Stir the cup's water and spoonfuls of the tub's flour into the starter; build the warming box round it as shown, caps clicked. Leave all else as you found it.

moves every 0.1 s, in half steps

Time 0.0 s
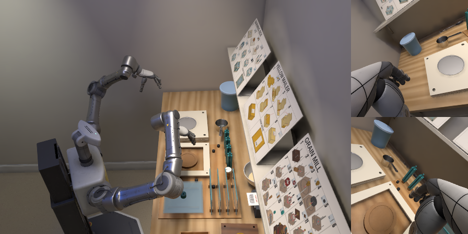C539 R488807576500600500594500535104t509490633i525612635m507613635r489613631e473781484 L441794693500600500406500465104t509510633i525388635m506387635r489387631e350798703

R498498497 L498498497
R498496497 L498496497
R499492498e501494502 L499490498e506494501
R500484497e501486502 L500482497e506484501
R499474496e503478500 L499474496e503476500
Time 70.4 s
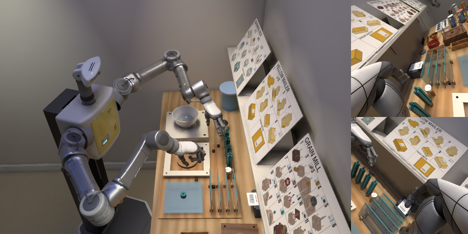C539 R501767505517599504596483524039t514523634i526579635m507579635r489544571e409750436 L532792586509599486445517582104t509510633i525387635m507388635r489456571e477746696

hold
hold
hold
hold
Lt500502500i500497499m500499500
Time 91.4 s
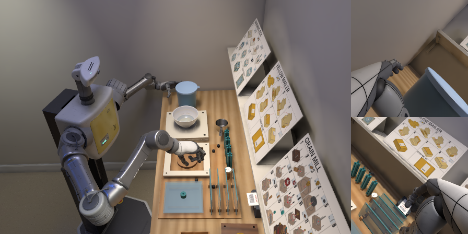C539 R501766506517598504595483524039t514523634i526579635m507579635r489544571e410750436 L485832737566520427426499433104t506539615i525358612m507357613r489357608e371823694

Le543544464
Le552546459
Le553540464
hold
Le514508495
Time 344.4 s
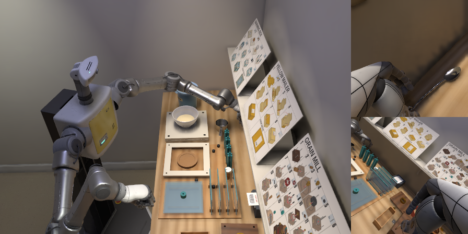C539 R453766450516599504595483525006t516535634i517567635m507547580r489544571e366787431 L588836646523596484411528537048t513482634i525418636m507417635r489417632e472778693

L420458557507528502500t498511500i500489500m500489500r500489500
L424456559508528507500t498511500i500489500m500489500r500489500
L429450558509530508500t498511500i500489500m500489500r500489500
L430446557510530510500t498511500i500489500m500489500r500489500
L431442558510530513500t498511500i500489500m500489500r500489499
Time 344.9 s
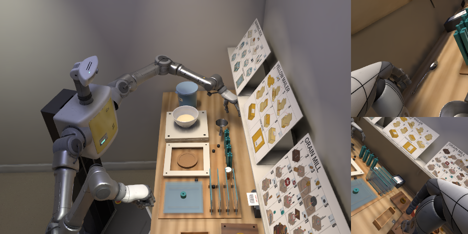C539 R453766449516599504595484525006t516535634i517567635m507547580r489544571e366787431 L568824662516598487424521561083t510499634i525400636m507400635r489399632e460759709

L431442558511530514500t498511499i500489500m500488500r500489499
L433444557510530513500i500495500m500491500r500491500
L433446557511530511500i500495499
L433450557511528511500
L442456550509524511500
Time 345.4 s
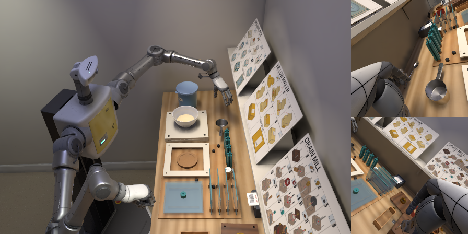C539 R453766450516599504595484525006t516535634i517567635m507547580r489544571e366787431 L550810678505600496442506581104t509510633i525388635m507388636r489387632e450745715

L452462540506520508500
L464472528505514506500
L475480520504510505500
L487490510
L495496504
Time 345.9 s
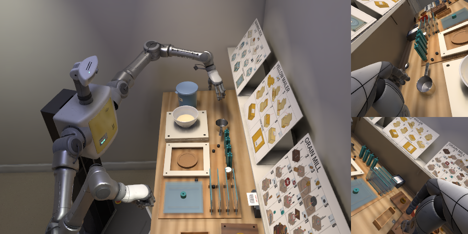C539 R453766450516599504595484525006t516535634i517567635m507547580r489544571e366787431 L542804685501600500452501588104t509510633i525387635m507388636r489387632e447739716

hold
hold
hold
Lt500504499i500495498m500497499r500499499
Lt498513494i500484492m500489494r500494497
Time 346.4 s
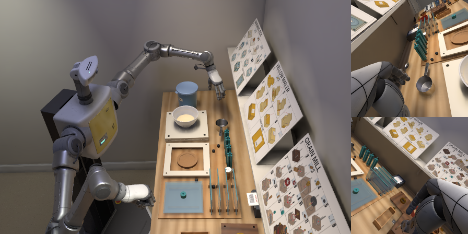C539 R453766450516599504595484525006t516535634i517567635m507547580r489544571e366787431 L542804686500600500452500588104t509510633i525387634m507387635r489387632e447739716

Lt498522488i500475483m500481487r500486492
Lt498523485i500477482m500475481r500478485
Lt498516488i500484484m499483485r500479483
Lt499509492m499490491r500487488
Li500497496m500495495r500493493
